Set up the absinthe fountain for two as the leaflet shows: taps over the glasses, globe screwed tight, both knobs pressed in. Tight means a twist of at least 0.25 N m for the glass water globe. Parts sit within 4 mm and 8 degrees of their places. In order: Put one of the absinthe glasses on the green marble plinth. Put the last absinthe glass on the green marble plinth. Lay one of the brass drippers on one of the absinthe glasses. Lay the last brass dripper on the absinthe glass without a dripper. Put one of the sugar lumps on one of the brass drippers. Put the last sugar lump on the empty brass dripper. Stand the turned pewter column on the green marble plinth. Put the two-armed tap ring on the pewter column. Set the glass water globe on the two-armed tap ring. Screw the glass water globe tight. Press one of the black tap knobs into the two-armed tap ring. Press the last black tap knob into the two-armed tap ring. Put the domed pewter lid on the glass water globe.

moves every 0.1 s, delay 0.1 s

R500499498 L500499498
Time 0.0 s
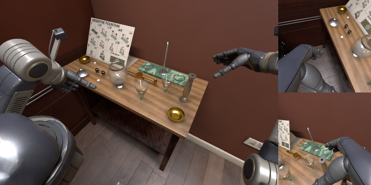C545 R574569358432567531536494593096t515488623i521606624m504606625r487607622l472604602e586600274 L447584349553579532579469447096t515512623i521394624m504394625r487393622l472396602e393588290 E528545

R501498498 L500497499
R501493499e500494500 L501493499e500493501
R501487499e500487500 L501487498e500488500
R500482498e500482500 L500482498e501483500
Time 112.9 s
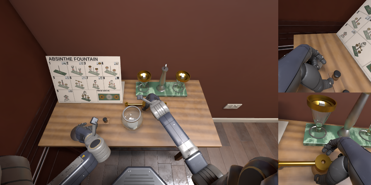C554 R511673358461591517539500592058t515510625i524584626m507583625r490540566l478539559e560633255 L435665322501571570600500499026t515482624i515425626m506456574r490460566l478461560e415622225 E500554

R500499499t500511500i500488500m500489500
Rt500503500i500494500m500499500
Ri500498499m500498499
Rt501511498i499495499m499494498r500500498l501500498
Rt501516496i499493498m499491497r500500497
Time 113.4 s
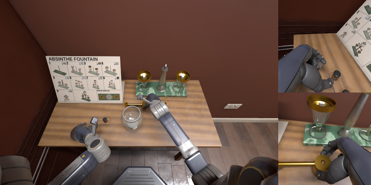C554 R511672358461591517539500592040t515519625i524573626m507574625r490540566l478539559e560633255 L435665322501571570600500499026t515482624i515425626m506456574r490460566l478461560e415622225 E500554

Rt501515497l501501497
Rt501516496i499490498m500490497r500500497
Rm500490498r500500497l501501498
Rr500500497l500500498
Rt502516497r500500497l500500498
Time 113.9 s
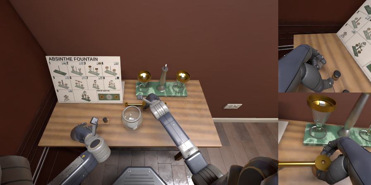C554 R511673358461591517539500592037t515520624i524572625m506572625r490540561l479540555e560633255 L435665322501571570600500499026t515482624i515425626m506456574r490460566l478461560e415622225 E500554

R500498499
R500493499r500501497l500501498
R500486499
R501477499t502519496i499490498m500490497l500501498
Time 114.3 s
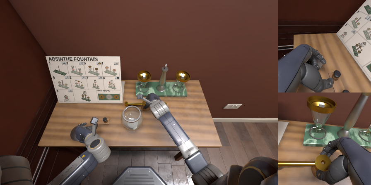C554 R511671358461591517539500592037t515520624i524572625m506572626r490541558l479541553e560633255 L435665322501571570600500499026t515482624i515425626m506456574r490460566l478461560e415622224 E500554

R502469500t502521495i499489498m500489496r499501498
R507461507t502524494i499488497m500488496l500501499
R511456513r499501499
R514454517r500501499e514491533
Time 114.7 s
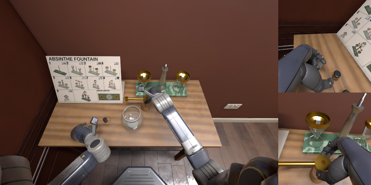C554 R514656360461591517539499592037t515520624i524571625m506572625r490542556l478542551e561632259 L435665322501571571600500499026t515482624i515425626m506456574r490460566l478461560e415622225 E500554

R516453519499499500500
R518453520
R517452520500499501500
R517452520t503523495i499489498
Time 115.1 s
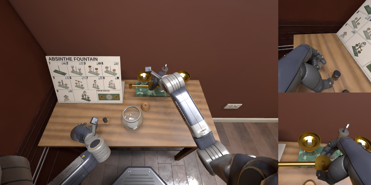C554 R520636368461591516538500593037t514520624i524571625m506572625r490543556l478542551e567627274 L435665322501571570600500499026t515482624i515425626m506456574r490460566l478461560e415622224 E500554

R517454521500499500500
R520459524
R524465529501499500500t503521495i498490498m500489497e514474530
R529477534501499500500
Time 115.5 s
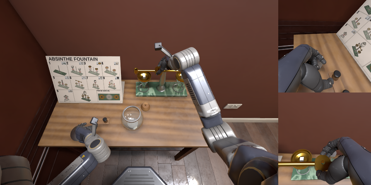C554 R529617379460591515537501593037t515520624i524571626m506572625r490543556l478542551e572618289 L435665322501571571600500499026t515482624i515425626m506456574r490460566l478461560e415622224 E500554

R530489536t502519496i498491498m500490497
R521500524i499491498m499491497
R510507510501499500500t502518496
R503506502
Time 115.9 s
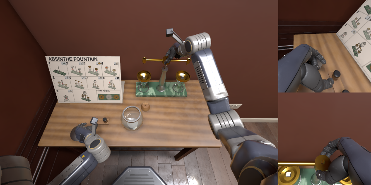C554 R539614392460591515535500594037t515520624i523572626m506572626r490543556l478542551e576609297 L435665322501571570600500499026t515482624i515425626m506456574r490460566l478461560e415622224 E500554

Rm500491497
hold
hold
Rt501519496
R500500499500500499500
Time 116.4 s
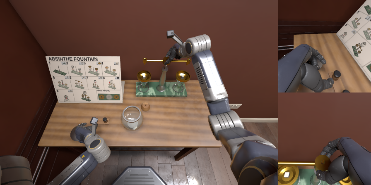C554 R540616392460590515535500594037t515520624i524571626m506572626r490543556l478542551e576610297 L435665322501571570600500499026t515482624i515425626m506456574r490460566l478461560e415622224 E500554

R500501499499500498500
R499502499499500497500
R499503499499499497500
R499504499499499498500
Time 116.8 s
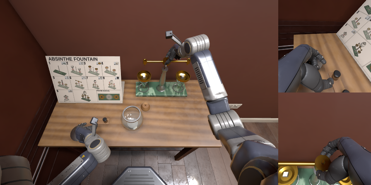C554 R539617393463592514535500594037t515520624i524571626m506572626r490543556l478542551e576610297 L435665322501571570600500499026t515482624i515425626m506456574r490460566l478461560e415622224 E500554

R500503499
R500504499
R501504499t502518496
R501504499
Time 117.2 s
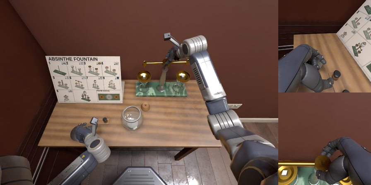C554 R539619393464592513534500594037t515520624i524571626m506572626r490543556l478542551e575610297 L435665322501571570600500499026t515482624i515425626m506456574r490460566l478461560e415622224 E500554

R501503499
R500504498
R500504498
R500504499
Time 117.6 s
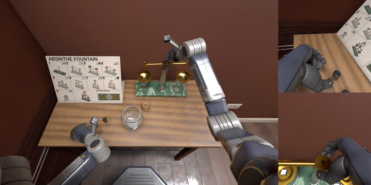C554 R539621393464593513534500594037t515520624i524571626m506572626r490543556l478542551e575611296 L435665322501571570600500499026t515482624i515425626m506456574r490460566l478461560e415622224 E500554

R500504499
R500504498
R500503498
R500503499
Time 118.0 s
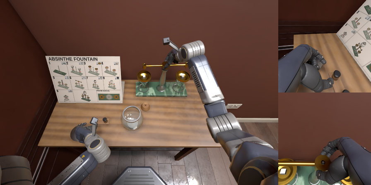C554 R539624393464592513534500594037t515520624i524571626m506572626r490543556l478542551e575612295 L435665322501571570600500499026t515482624i515425626m506456574r490460566l478461560e415622224 E500554

R500504499
R500504499
R500503499
R500502498
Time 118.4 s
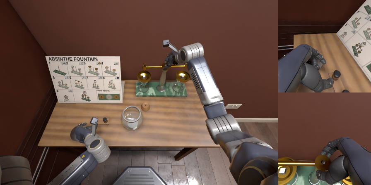C554 R539626393464592513534500594037t515520624i524571626m506572626r490543556l478542551e575613294 L435665322501571570600500499026t515482624i515425626m506456574r490460566l478461560e415622224 E500554

R500501498
R501500499
hold
hold
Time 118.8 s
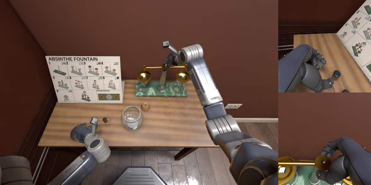C554 R539627393464592513534500594037t515520624i524571626m506572626r490543556l478542551e574613294 L435665322501571570600500499026t515482624i515425626m506456574r490460566l478461560e415622224 E500554

R500500499t500509498i499496499m500495498
Rt499500500i499500500m500499500
Rt500499500i500502500m500502500
Rt500498500i500503500m500503500
Rt500497500i500504500m500504500
Rt500493500i500508500m500508500r500499502l500499501
Rt500491500i500511500m500511500r500498506l501498505
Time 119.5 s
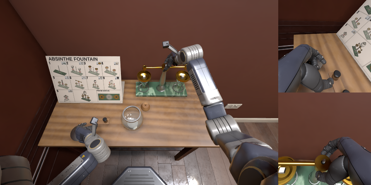C554 R539628393464592513534500594045t515516624i523575626m506576626r490543556l478542551e574613294 L435665322501571570600500499026t515482624i515425626m506456574r490460566l478461560e415622224 E500554

Rr500499505l500499503
Rr500499503l501499505
Rt500499500r500500502l500499504
Rr500500502
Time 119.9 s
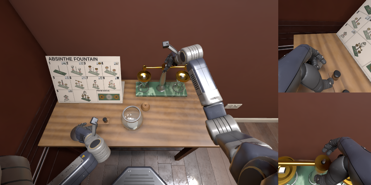C554 R539628393464592513534500594063t515508624i523585626m506585625r490541561l478540556e574613294 L435665322501571570600500499026t515482624i515425626m506456574r490460566l478461560e415622224 E500554

Rr500500502l500499502
Rr500500502
Rr500500502l501500501
Rr500500502
R501495498r500500502
R504489497
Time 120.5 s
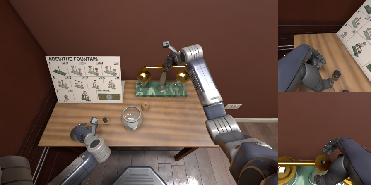C554 R539628393464592513534500594063t515508624i523585626m506586625r490541565l479539559e574613294 L435665322501571570600500499026t515482624i515425626m506456574r490460566l478461560e415622224 E500554

R506480495500499499500t500491500i500509500m500509500e507492505
R506471492500498499500t500483500i500517500m500517500e509489507
R495470486500495497500t500482499i500518499m500519500
R476477478500489494500t501489498
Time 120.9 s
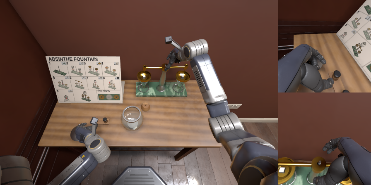C554 R541619391465593513533500594081t515499625i523595626m506594626r490540566l479539560e577611295 L435665322501571570600500499026t515482624i515425626m506456574r490460566l478461560e415622224 E500554

R462484473500485491500
R458489470500485490500
R459495466500486491500t500499500
R463501463499486493500e494502501
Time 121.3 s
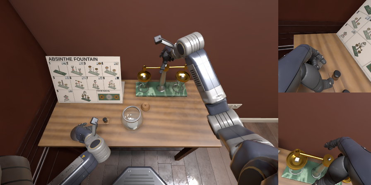C554 R528612380475597507514497599096t515488623i523604625m506606626r490541566l479539560e575609298 L435665322501571570600500499026t515482624i515425626m506456574r490460566l478461560e415622224 E500554

R466506460499487493500e495505497
R469510459500488493500e493508494
R472514458500490494500e493511491
R474517458499491495500e493512489
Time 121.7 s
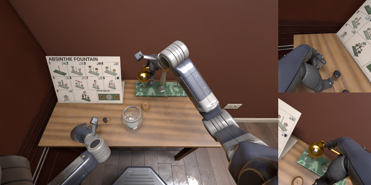C554 R512614363485599503493496600096t515488623i523604625m506606626r490541566l479539560e572612297 L435665322501571570600500499026t515482624i515425626m506456574r490460566l478461560e415622224 E500554

R475518458499491495500e493512488
R476519457500491495500e492512488
R476520457500491495500e492512488
R476520457499491495500
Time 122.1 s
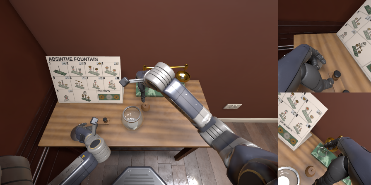C554 R501623345493600501480497598096t515488623i523604625m506606626r490541566l479539560e569617291 L435665322501571570600500499026t515482624i515425626m506456574r490460566l478461560e415622225 E500554

R480517462499492495500
R485512471500494497500
R491507482500496498500
R497503492
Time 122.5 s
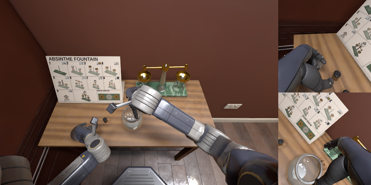C554 R492630329500600500468500595096t515488623i523604625m506606626r490541566l479539560e565621287 L435665322501571570600500499026t515482624i515425626m506456574r490460566l478461560e416622225 E500554

hold
R501500500
hold
hold
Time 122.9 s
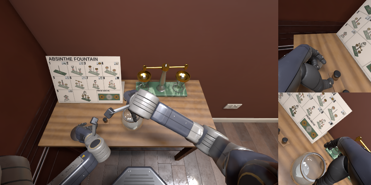C554 R491631327501600500467500594096t515488623i523604625m506606626r490541566l479539560e565621287 L435665322501571570600500499026t515482624i515425626m506456574r490460566l478461560e415622225 E500554

R501509499
R501519499500501501500
R500524498e506509482
R500525498
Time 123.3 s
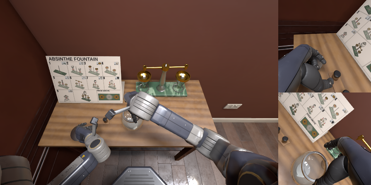C554 R491635327500600500467500594096t515488623i523604625m506606626r490541566l479539560e565623283 L435665322501571570600500499026t515482624i515425626m506456574r490460566l478461560e415622225 E500554

R501520499
R500513499
R500506499
hold
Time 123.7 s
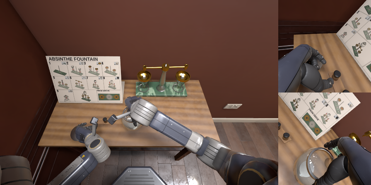C554 R491644327500600500467500595096t515488623i523604625m506606626r490541566l479539560e567626277 L435665322501571570600500499026t515482624i515425626m506456574r490460566l478461560e415622225 E500554

hold
Rt500504501i500496500m500496499
Rt500511501i500488500m500488499
Rm500488500
Rt500507501i501505499m500500501
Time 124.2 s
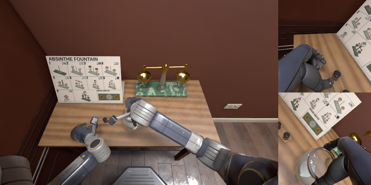C554 R491645327500600500467500595092t515493624i523599627m506601625r490541566l479539560e567626276 L435665322501571570600500499026t515482624i515425626m506456574r490460566l478461560e415622225 E500554

Rt500507502i500505501m500501501r500500499l500500499
Rt500514503i499497502m500495500r500500497l500500497
Rt500519502i499491502m500490500
Rr500500497
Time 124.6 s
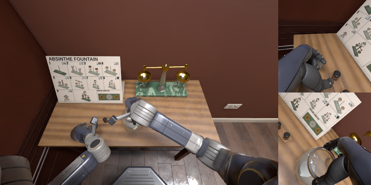C554 R491645327500600500467500595086t515498625i523600626m506599626r490540565l479539558e567626276 L435665322501571571600500499026t515482624i515425626m506456574r490460566l478461560e415622225 E500554

Rt500518501i500493501m500490500r500500497l501501498
Rl501501498
Rt500518501r500500497l501501498
Rl500500498 L501499499e498499503
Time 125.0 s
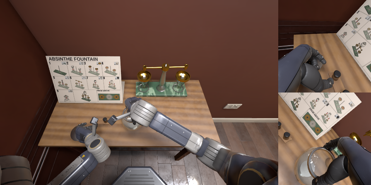C554 R491645327500600500467500595084t516499626i524598626m506598626r490540561l479540555e567626277 L435665322501571570600500499026t515482624i515425626m506456574r490460566l478461560e415622225 E500554

R501496500r500501497l500500498e501495500 L501495499e498496503
R501488500e501488500 L500488499e500489501
R500479499r500501498l500501498e500482501 L500480499e501482500
R500473498e500478503 L500475498e500480500
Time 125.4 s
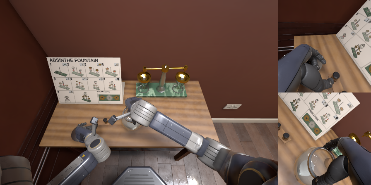C554 R491645327500600500467500595084t516500626i524598626m506598626r490541558l479540553e567627276 L435665322501571570600500499026t515482624i515425626m506456574r490460566l478461560e415623225 E500554

R501471498t499518501m500490500r499501498e499478505 L501475498e501480500
R501475498e500479503 L501478499e501481501
R500480499e500480500 L501481500e501481502
R500479499e500479501 L500480500e501481501
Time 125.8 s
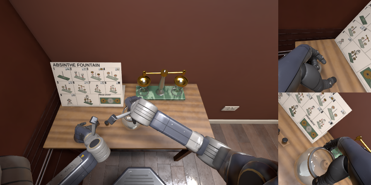C554 R491643327500600500467500595084t515500626i524598626m506598626r490542556l478541551e567627278 L435663322501571570600500499026t515482624i515425626m506456574r490460566l478461560e415623225 E500554

R500479499e500480501 L500479499e501481501
R501479499e500480500 L501480498e501481501
R501481498e501481498 L501482498e501481501
R501487498e501483496 L500488499e501483502
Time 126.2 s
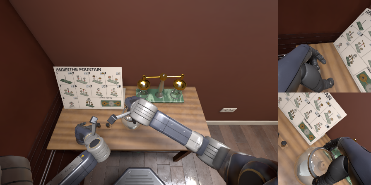C554 R491643327500600500467500595084t515500626i524598626m506598626r490542556l478541551e567627277 L435663322501571570600500499026t515482624i515425626m506456574r490460566l478461560e415623225 E500554

hold
hold
hold
hold
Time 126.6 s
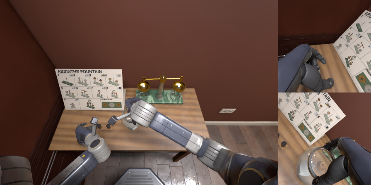C554 R491645327500600500467500595084t515500626i524598626m506598626r490542556l478541551e567626276 L435665322501571570600500499026t515482624i515425626m506456574r490460566l478461560e415622225 E500554

R500497499
R502495500t501518501r500501500l500501499
R506490506 L501499498
R510483513500501500500
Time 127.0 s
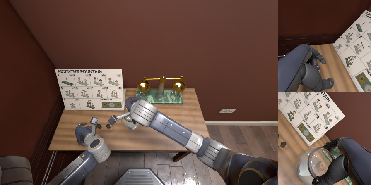C554 R492644327500600500467500595084t515500626i524598626m506598626r490542556l478542551e567626277 L435665322501571570600500499026t515482624i515425626m506456574r490460566l478461560e415622225 E500554

R516474521500502500500
R521467527500502500500
R522465529500502500500
R522466529501502500500
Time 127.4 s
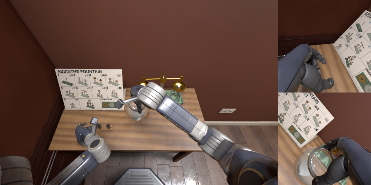C554 R499633338500600500470500595083t515500626i524598626m506598626r490543556l478542551e569622284 L435665322501571570600500499026t515482624i515425626m506456574r490460566l478461560e415622225 E500554

R522466529501502500500e509479524
R522467529500503500500e510477524
R523469531500503500500e509479521
R525472533500502500500e508480518
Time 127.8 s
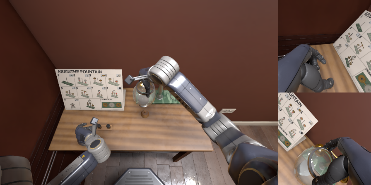C554 R509619351500600500474500596083t516500626i524598626m506598626r490543556l478542551e573613295 L435665322501571570600500499026t515482624i515425626m506456574r490460566l478461560e415622225 E500554

R525474534501502500500e508480516
R526477535501503500500e508480515
R527481536501503500500e507481513
R527484537501503500500e506482512
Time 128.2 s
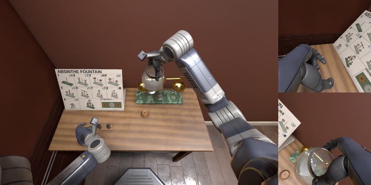C554 R520609367500600500477500597083t516500626i524598626m506598626r490543556l478542551e576604302 L435665322501571570600500499026t515482624i515425626m506456574r490460566l478461560e414622225 E500554

R528487537500503500500e505482511
R528489538501503500500e504482510
R527491537501503500500e503482510
R523494532501503500500e501484509
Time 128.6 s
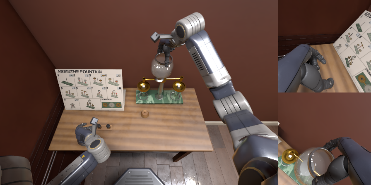C554 R533604385500600500481500598083t516500626i524598626m506598626r490543556l478542551e578596307 L435665322501571570600500499026t515482624i515425626m506456574r490460566l478461560e414622225 E500554

R514500519501502500500
R506503507
R501502500
hold
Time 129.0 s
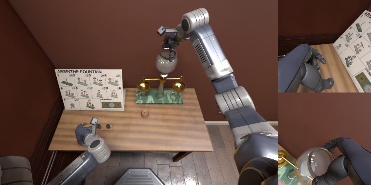C554 R538605392500600500484500599083t516500626i524598626m506598626r490543556l478542551e579592309 L435665321501571570600500499026t515482624i515425626m506456574r490460566l478461560e414622224 E500554

hold
hold
hold
R500499498
